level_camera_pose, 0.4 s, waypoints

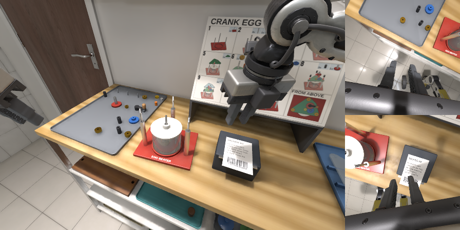R 155 218 274, -3 98 19, 99 0 14, 24. L -306 192 242, 5 94 33, 99 0 -15, 27. Base. Camera 419, 0 60 80, 100 0 0
R539555319497598519599500514024 L423548311505594533599500485027 B500500500

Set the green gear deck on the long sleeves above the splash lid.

R561557308494598518595500532024
